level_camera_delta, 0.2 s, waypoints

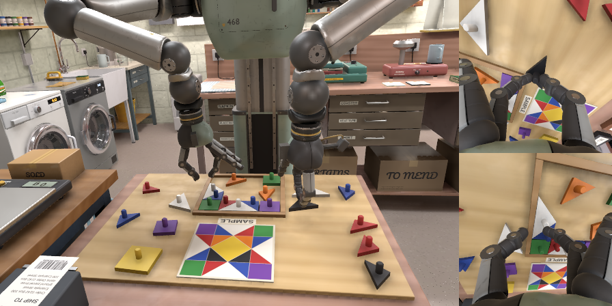R -93 373 822, 10 99 1, 99 -10 8, 23, tips 0 -21 145, 23 101 131, 0 19 146, -23 101 131. L 140 367 660, -1 99 10, 11 10 -99, 8, tips 0 15 145, 23 -96 135, 0 -12 147, -23 -96 134. Base. Camera 1243, -2 36 93, 100 6 0

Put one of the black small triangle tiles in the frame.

R442500510500489500499t500500500i500502498m500500500r500502498 L468500523500455500492t500497499i500497498m500506498r500500500 B500500500
